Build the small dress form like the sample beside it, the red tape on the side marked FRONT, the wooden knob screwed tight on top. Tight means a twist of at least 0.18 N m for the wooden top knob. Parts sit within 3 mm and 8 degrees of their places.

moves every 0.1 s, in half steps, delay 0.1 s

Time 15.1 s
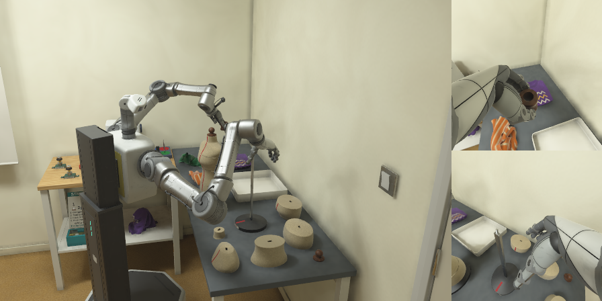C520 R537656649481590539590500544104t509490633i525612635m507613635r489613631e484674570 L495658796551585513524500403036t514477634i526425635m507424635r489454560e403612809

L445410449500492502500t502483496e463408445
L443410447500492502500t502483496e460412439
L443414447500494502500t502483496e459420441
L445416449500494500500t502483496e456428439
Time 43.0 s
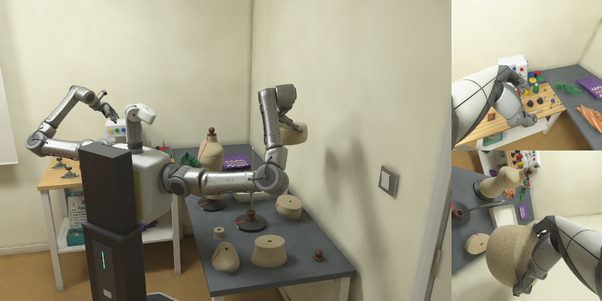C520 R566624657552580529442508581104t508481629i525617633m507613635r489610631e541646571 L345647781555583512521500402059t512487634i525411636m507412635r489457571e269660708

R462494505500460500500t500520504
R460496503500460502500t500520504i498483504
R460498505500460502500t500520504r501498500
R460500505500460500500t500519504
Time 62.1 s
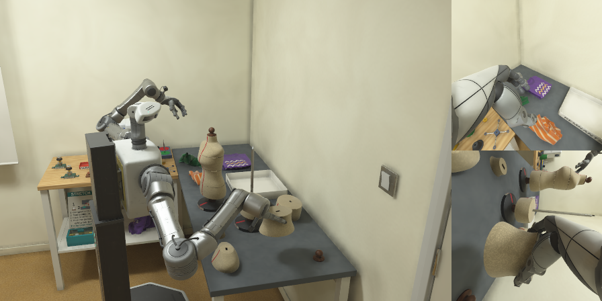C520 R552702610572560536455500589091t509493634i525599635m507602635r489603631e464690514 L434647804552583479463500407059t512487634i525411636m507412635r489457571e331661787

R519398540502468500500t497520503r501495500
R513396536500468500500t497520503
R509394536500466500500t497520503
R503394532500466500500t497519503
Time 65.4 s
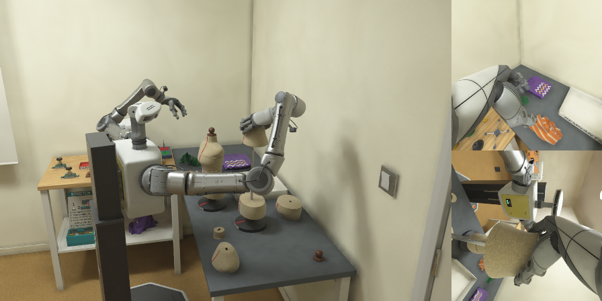C520 R531628665477560577404500472089t509494634i525598636m507601636r489602631e532655588 L434647804552582479463499407059t512487634i525411636m507412635r489457571e331661787

R498500496502502502500t494517502
R494504496504508504500t494517502
R492508498506512506500t494518502
R494510496t494518502
R496508496502504502500t494518502
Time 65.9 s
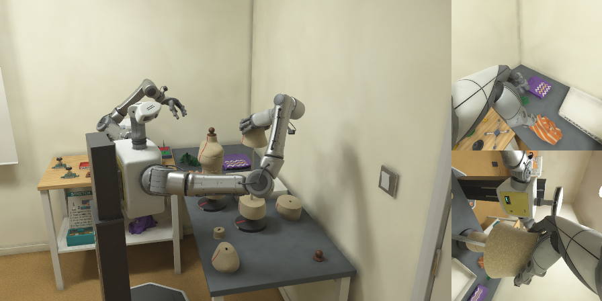C520 R531629665480558579403498477090t509494634i525598636m507601636r489602631e532658585 L434647804552582479463499407059t512487634i525411636m507412635r489457571e331661787

R498508498t494518502
R498508498t494518502
R498510498t494518502
R498510496t494518502
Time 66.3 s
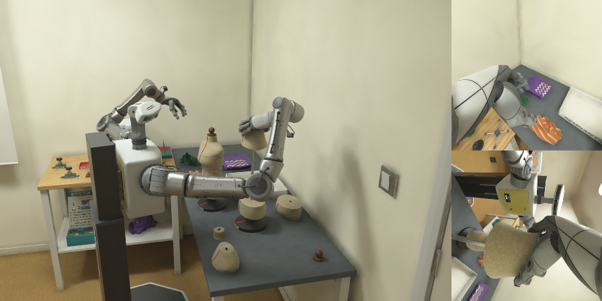C520 R531631665481557580402497478090t509493634i525598636m507601636r489602631e531660584 L434647804552582479463499407059t512487634i525411636m507412635r489457571e331661787

R498510496t494518502
R498508496t494518502
R498508498t494518502
R500508498t494518502
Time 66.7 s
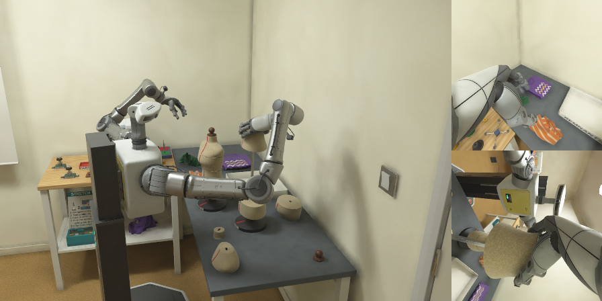C520 R530633665481557580402497478090t509493634i525598636m507601636r489602631e531662583 L434647804552582479463499407059t512487634i525411636m507412635r489457571e331661787

R500510496t494518502
R498510496t494518502
R498510496t494518502
R498508498t494518502
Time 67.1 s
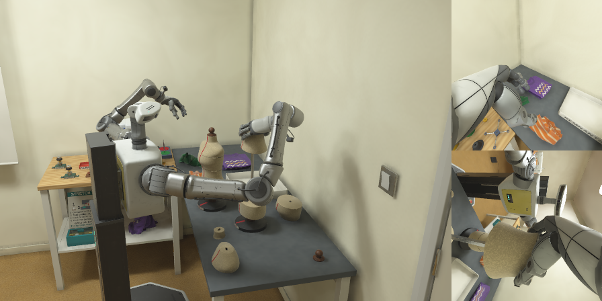C520 R530635665481557580402497478090t509493634i525598636m507601636r489602631e531664582 L434647804552582479463499407059t512487634i525411636m507412635r489457571e331661787

R498508498t494518502
R498508498t494518502
R500508496t494518502
R500508496t494518502
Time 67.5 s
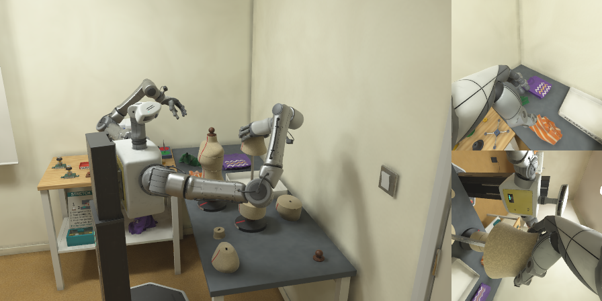C520 R530637666481557580402497478090t509493634i525598636m507601636r489602631e531665582 L434647804552582479463499407059t512487634i525411636m507412635r489457571e331661787

Rt494518502
R500502498t494518502
Rt493518502r501495500
Rt493518502
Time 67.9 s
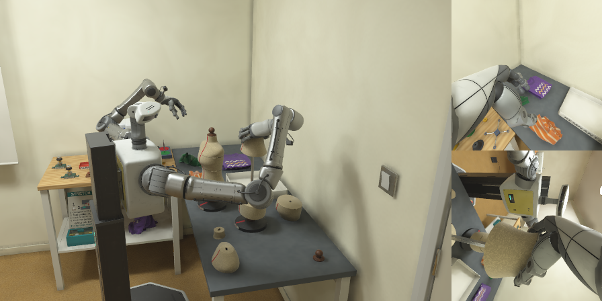C520 R530639665480557580402497478090t509493634i525598636m507601636r489602631e531666582 L434647804552582479463500407059t512487634i525411636m507412635r489457571e331661787

R500504498t493518502
R500526498t493518502e498516494
R500554498500498498500t493518502e494530482
R500582498t493518502
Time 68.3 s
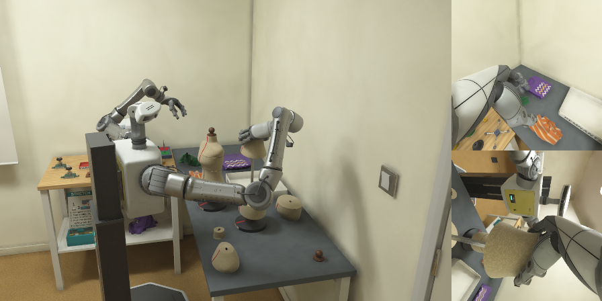C520 R530642665480557580403497478090t509493634i525598636m507601636r490602631e531667581 L434647804552582479463499407059t512487634i525411636m507412635r489457571e331661787

R502600498t493518502
R502610498t493518502
R502614498t493518502e481570478
R502614498t494518502e479566479
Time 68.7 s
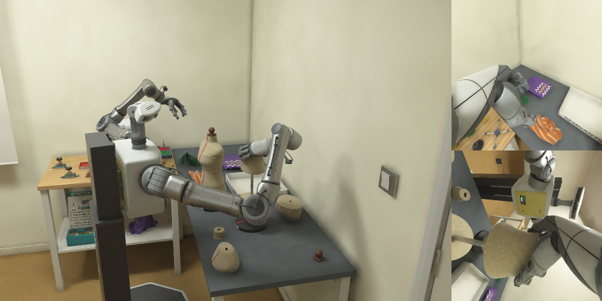C520 R530662665480557580403498477090t509494634i525598636m507601636r490602631e528680577 L434647804552582479463499407059t512487634i525411636m507412635r489457571e331661787

R502612498t494518502e478564481
R502612498t494518502e476564485
R502608498t494518502e476560489
R500592498498500500500t494517502e480548493
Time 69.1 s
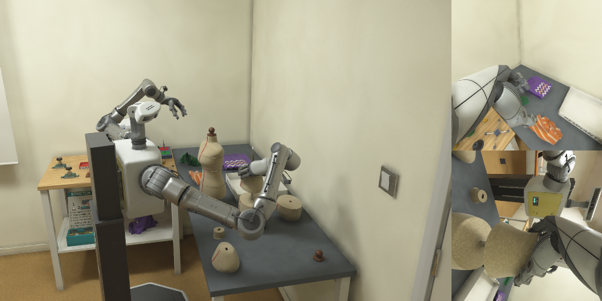C520 R530685665480557580403498477090t509494634i525598636m507601636r490602631e523693572 L434647804552582479463500407059t512487634i525411636m507412635r489457571e331661787

R500572498t494517502
R500550498t494518502
R500532498t494518502
R500514498t494518502
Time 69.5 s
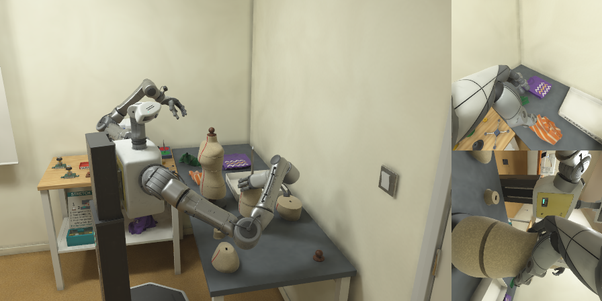C520 R530699665479557579403498477090t509494634i525598636m507601636r490602631e520702571 L434647804552582479463499407059t512487634i525411636m507412635r489457571e331661787

Rt494518502
Rt494518502
Rt494518502
R500498498500500500500t494518502
Rt494518502
Rt494518502
Rt494518502
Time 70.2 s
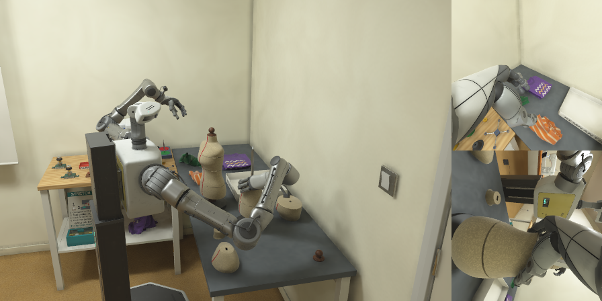C520 R530700665480558579403498477090t509494634i525598636m507601636r490602632e519702571 L434647804552582479463499407059t512487634i525411636m507412635r489457571e331661787

Rt494518502r500495501
Rt494518502
Rt494518502
Rt494518502r500496500
Rt494517502
Rt497508502i500494501m500496500r500498500
Rt500499500i500501500m500500501r500500501
Rm500501500r500501500
Rt500501500
Ri499500500m500500499r500501500
Rt500499500i500501500m500501500r500501500
Rt499496498i500506500m500506500r500506500
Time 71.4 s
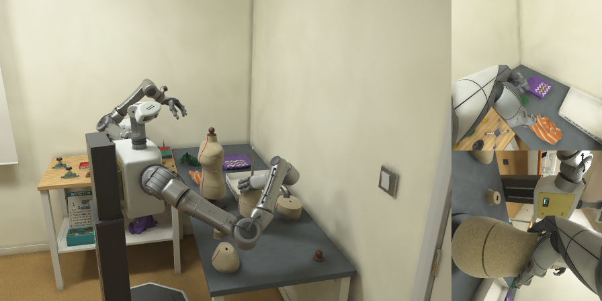C520 R530700665480558579403498477095t509491633i525601635m507603635r490604632e519702571 L434647804552582479463499407059t512487634i525411636m507412635r489457571e331661787

Rt499490496i500509500m500513499r500510499
Rt499490494i500515497m499513497r499512497
Rt499490495i500514495m499512495r499512495
Rt499490496i500513493m500510494r500509494
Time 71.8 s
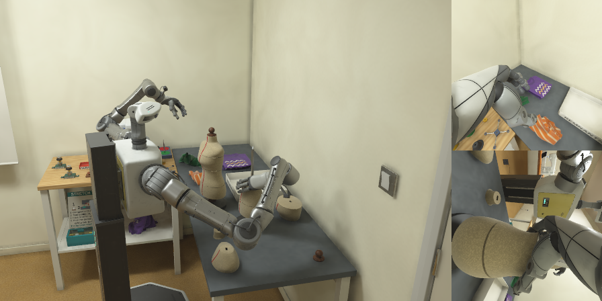C520 R530700665480558579403498477104t508481628i525614634m507616634r489616630e519702571 L434647804552582479463499407059t512487634i525411636m507412635r489457571e331661787

Rt499489495i500512492m500510492r500508494
Rt499490493i500511492m500511492r500508494
Rt500495495i500508494r500509494
Rt500499497m500504497
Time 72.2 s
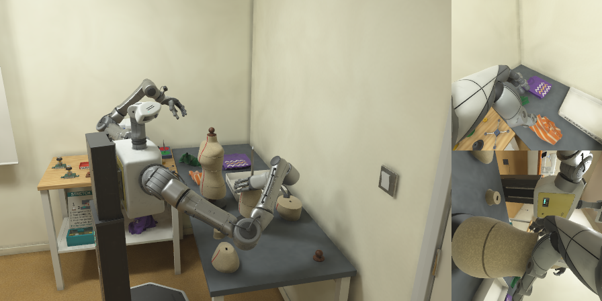C520 R530700665480558579403498477104t506468622i525629624m507630624r489627622e519702571 L434647804552582479463499407059t512487634i525411636m507412635r489457571e331661787

Rt500501500
R502490484t500502503
R509476462t500500502
R516458436t500501502
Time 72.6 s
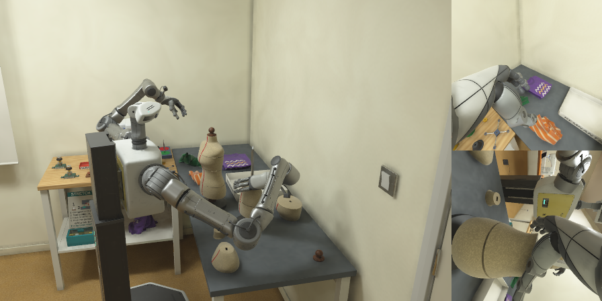C520 R531698664480558579403498477104t506469622i525632622m507632622r489632619e519702570 L434648804552582479463499407059t512487634i525411636m507412635r489457571e331661787

R520444417500502500500
R516446416496508500500
R506458424490520500500e476456431
R498474438486528500500
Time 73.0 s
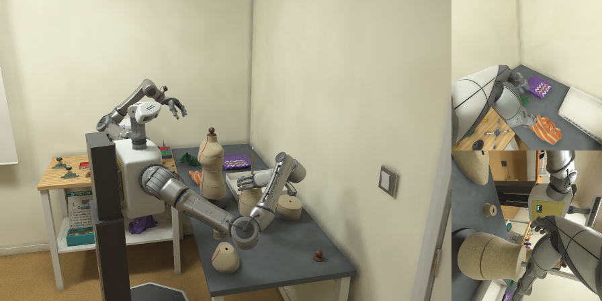C520 R535689648483559579402497481104t506470624i525632622m507632622r489632619e517695561 L434647804552582479463499407059t512487634i525411636m507412635r489457571e331661787

R493486450482534500500
R489494460482534500500
R489498466482534500500
R491498468482534500500
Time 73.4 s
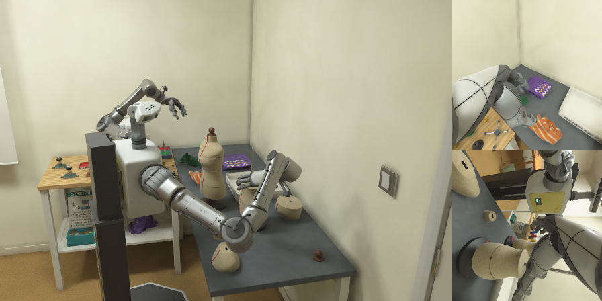C520 R534686638501568573400496505104t506470624i525632622m507632622r489632619e510688546 L434647804552582479463499407059t512487634i525411636m507412635r489457571e331661787

R493498470482536502500
R495498472482536504500
R497498474484534506500
R497498476484534506500e467454463
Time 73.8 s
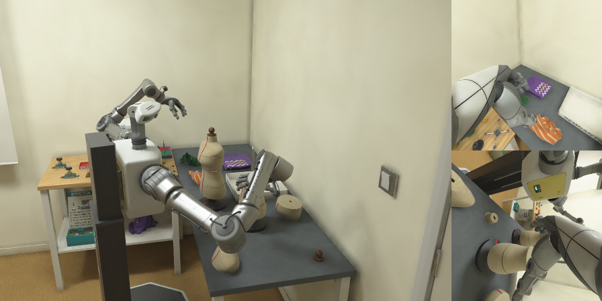C520 R534687632517578561405497531104t506470624i525632622m507632622r489632619e502680536 L434647804552582479463499407059t512487634i525411636m507412635r489457571e331661787

R497500478484534506500
R499500480484534506500
R502500484484534508500
R504500486484536510500
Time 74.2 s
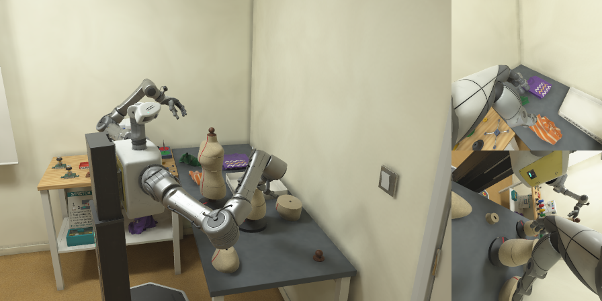C520 R534687627526585546416497554104t506470624i525632622m507632622r489632619e496671529 L434647804552582479463500407059t512487634i525411636m507412635r489457571e331661787

R504500488486536510500
R506500488486534512500
R506500490488534512500
R508500492488536512500
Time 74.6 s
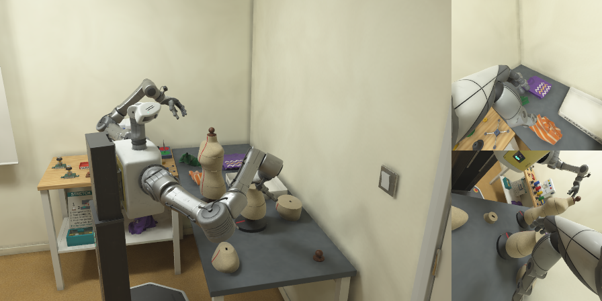C520 R536688624528591529432497574104t506470624i525632622m507632622r489632619e492663526 L434647804552582479463500407059t512487634i525411636m507412635r489457571e331661787

R510502494490536514500
R512502496490534514500e500476502
R514502496490534514500e502478504
R512502498492534514500
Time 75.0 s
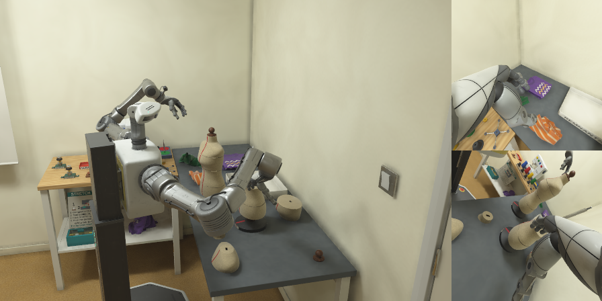C520 R538689623524596515453498588104t506470624i525632622m507632622r489632619e491657525 L434647804552582479463500407059t512487634i525411636m507412635r489457571e331661787

R512504500492534516500
R516502504494534516500
R520502505496536516500
R520504505496536518500
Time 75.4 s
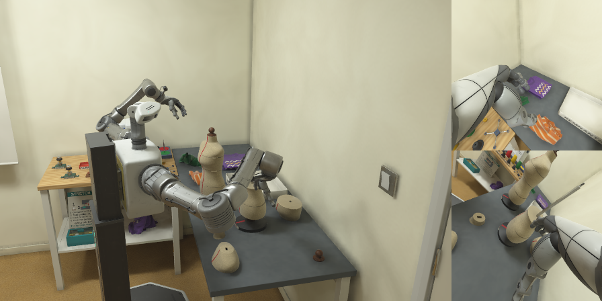C520 R541690623515599505477498597104t506470624i525632622m507632622r489632619e492655527 L434647804552583479463500407059t512487634i525411636m507412635r489457571e331661787

R518504506496534518500
R520504507498534516500
R522504509500536516500
R522506511500536518500
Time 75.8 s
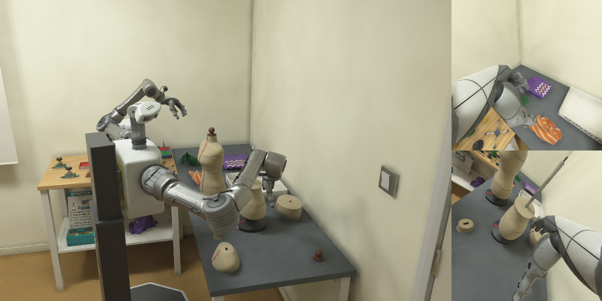C520 R545691624503600501503499600104t506470624i525632622m507632622r489632619e495657529 L434647804552583479463500407059t512487634i525411636m507412635r489457571e331661787

R524506513502534518500
R526506515504534516500
R526506517504534516500
R535510525504536516500
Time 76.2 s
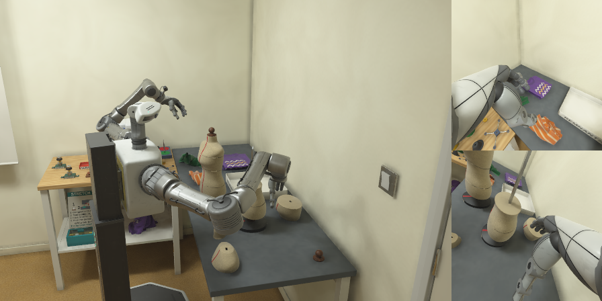C520 R550693627490599503528500596104t506470624i525632622m507632622r489632619e499660532 L434647804552583479463500407059t512487634i525411636m507412635r489457571e331661787

R547516537504536516500
R557520551506534516500
R562522560508534516500
R562526566510536514500
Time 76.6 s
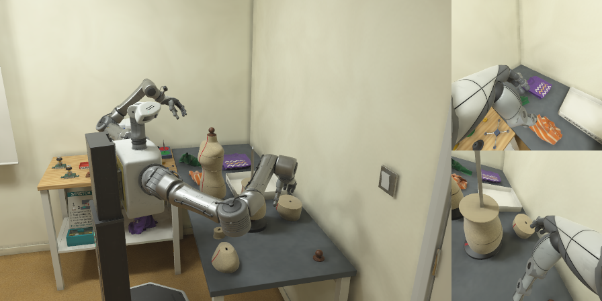C520 R560696636479597511551501586104t506470624i525632622m507632622r489632619e507666538 L434647804552583479463500407059t512487634i525411636m507412635r489457571e331661787

R558528571510536512500
R552530575512534512500
R548532579514534512500
R544534581514536510500
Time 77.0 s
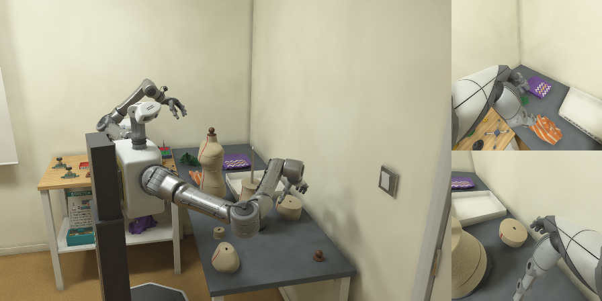C520 R572702652473593524570502571104t506470624i525632622m507632622r489632619e516674550 L434647804552583479463500407059t512487634i525411636m507412635r489457571e331661787

R540536585514536510500
R536536587514536508500
R530536587516534508500
R522534575514528506500
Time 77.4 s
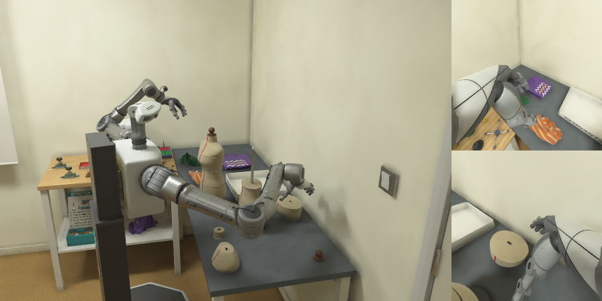C520 R580709670474588540586503551104t506470624i525632622m507632622r489632619e522684563 L434647804552583479463500407059t512487634i525411636m507412635r489457571e331661787

R515526558510522504500e509534544
R507516534506514500500
R502504512
hold
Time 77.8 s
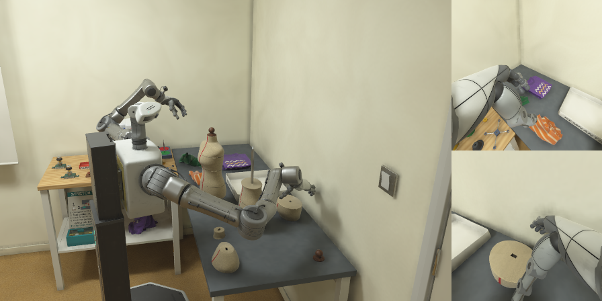C520 R583714682477584548592502539104t506470624i525632622m507632622r489632619e524691573 L434648804552582479463499407059t512487634i525411636m507412635r489457571e331661787

hold
R498502498
R494518508
R488536518502500500500
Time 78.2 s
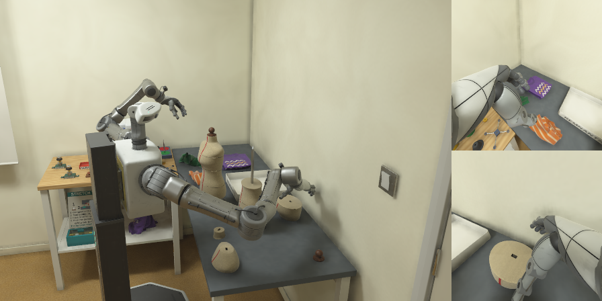C520 R583714682478584549592502539104t506470624i525632622m507632622r489632619e524691573 L434647804552582479463499407059t512487634i525411636m507412635r489457571e331661787

R485550526
R483558532
R483556530
R485550526
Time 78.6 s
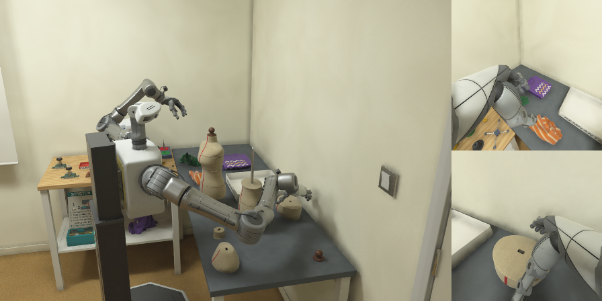C520 R580725688477584549592502539104t506470624i525632622m507632622r489632619e523698576 L434647804552582479463499407059t512487634i525411636m507412635r489457571e331661787

R488536518
R492526512
R494514506
hold
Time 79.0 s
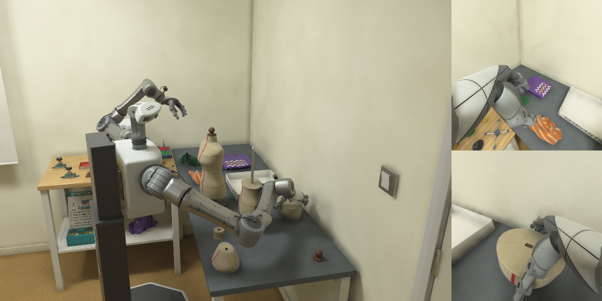C520 R579732692477584549592502539104t506470624i525632622m507632622r489632619e522704580 L434647804552582479463499407059t512487634i525411636m507412635r489457571e331661787

hold
hold
Rt500504502i500495503m500497503r500496503
Rt501506502i500494504m500495504r500495504
Ri500494504m500495504r500495504
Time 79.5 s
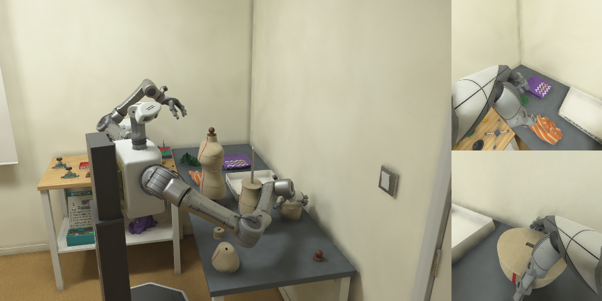C520 R578733692478584549592501539104t507472625i525629624m507630624r489630621e522704580 L434647804552582479463499407059t512487634i525411636m507412635r489457571e331661787

Rt500501501i500496503m500494504r500495504
Rt499495498i500496503m500495504r500495504
Ri500496503m500495504r500494504
Ri500501500m500495504r500494504
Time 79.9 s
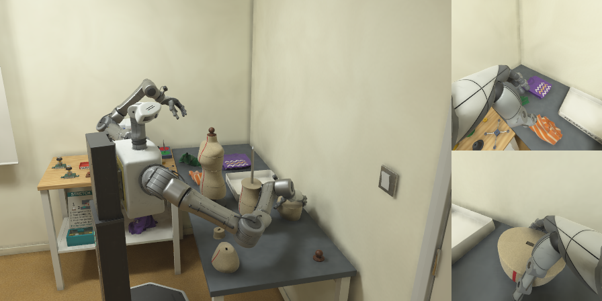C520 R578733692478584549592501539104t507472625i525624628m506623629r489623626e522704580 L434647804552582479463499407059t512487634i525411636m507412635r489457571e331661787

Ri500501499m500494503r500494503
Rm500494503r500494503
Rt500503501i500497501m500498500r500497501
Rt499510505i499492503m500497500
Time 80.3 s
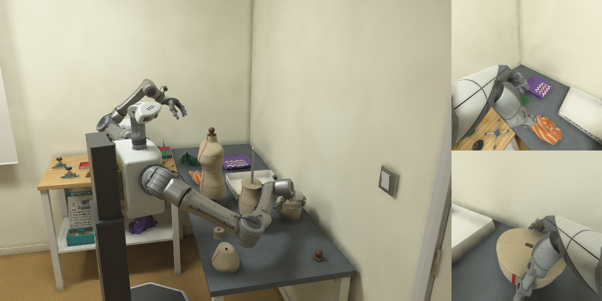C520 R578733692478584549592501539104t506469623i525624627m507618633r489616630e522704580 L434647804552582479463499407059t512487634i525411636m507412635r489457571e331661787

Rt499516507i499489504m500495500
Rt499517506i499489504m500494501r499499501
Rt498514505i500492503m500494501
Rt498512504m500493502
Rt498511503i500492503
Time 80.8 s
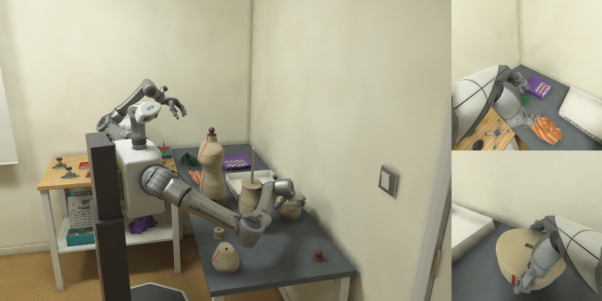C520 R578733692478584549592501539104t508481629i525616631m507616633r488615631e522704580 L434647804552582479463499407059t512487634i525411636m507412635r489457571e331661787

Rt498512503i499492503
Rt498515503i499487505m500486502r500498500
Rt499519503i499485506r500495500
R500486498t499519503r500493500
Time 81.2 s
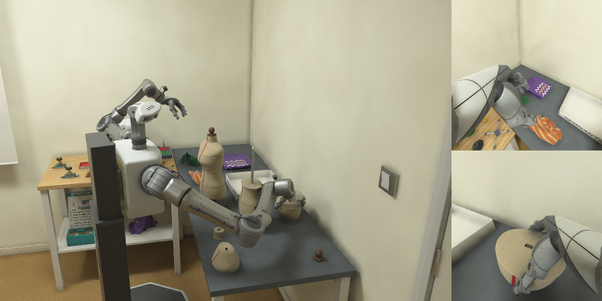C520 R578732692478584549592501539104t508482629i525616632m507615634r488614631e522704580 L434647804552582479463499407059t512487634i525411636m507412635r489457571e331661787

R498460498500500502500t499518503i498483505r500495501
R492426496t498517503r501494501
R482402494t498517502e518446492
R474388491t498518503
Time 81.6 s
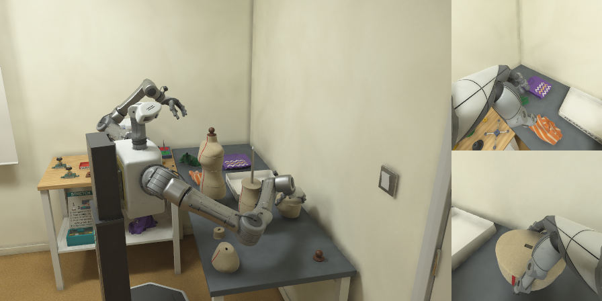C520 R578725692477584550592502539104t508483630i526618632m507614634r488612631e523701579 L434648804552583479463499407059t512487634i525411636m507412635r489457571e331661787

R470386489t498518503
R468388489t498518503i498483505
R470388491t498518503
R470388489t498518503
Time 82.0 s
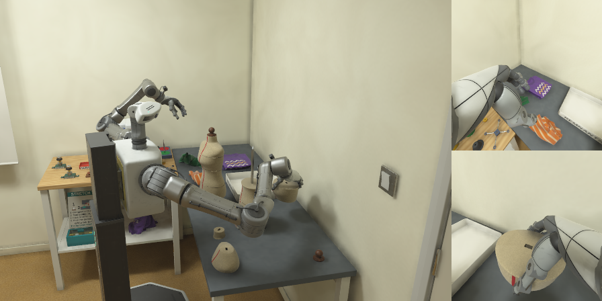C520 R572703690478584550592502539104t508482629i526617633m507614635r488611631e526689576 L434647804552582479463499407059t512487634i525411636m507412635r489457571e331661787

R470386489t498518503i497483505m500488501
R470386489t498518503
R472388489t498518503
R472388487t498518503e508434506
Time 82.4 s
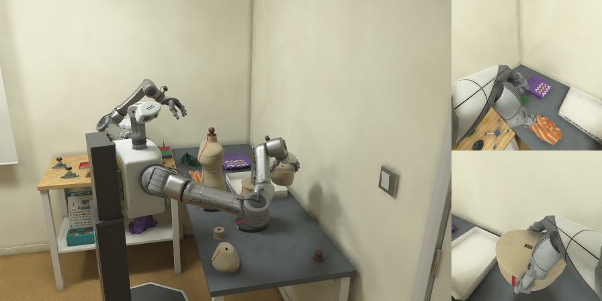C520 R566681688477584550592502539104t508482629i526618632m507614635r488611631e528677576 L434647804552582479463499407059t512487634i525411636m507412635r489457571e331661787

R474388487t498518503r501494502e508430510
R476386487t498518503e504430508
R476386489t498518503
R476386487t498517503r502496501
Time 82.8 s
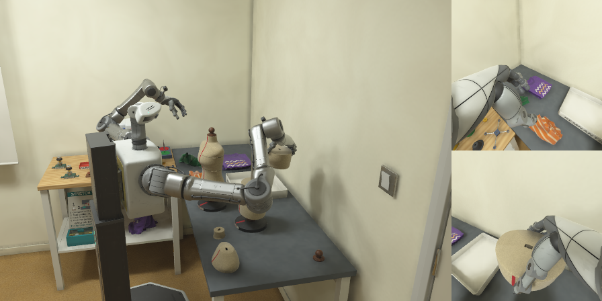C520 R561658686477584549592502539104t508482629i525618632m507614635r488611631e530663577 L434647804552582479463499407059t512487634i525411636m507412635r489457571e331661787

R474388485t498517503
R470390481t497517503
R459396475500502500500t497517503i497483505
R443410465t497517503
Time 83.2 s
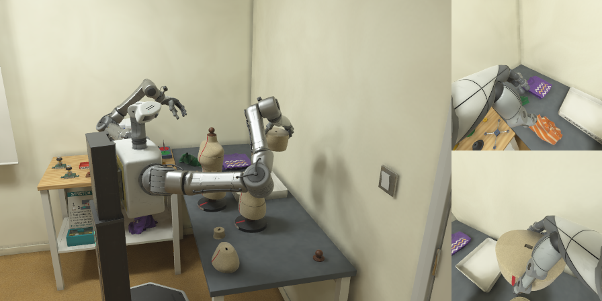C520 R556635684477584549592502539104t508482629i525618632m507614635r489612631e529650580 L434648804552582479463499407059t512487634i525411636m507412635r489457571e331661787

R423434456500502500500t497517503
R413466450t497517503
R411500448500502500500t497517503
R425522454t497517503r501495501
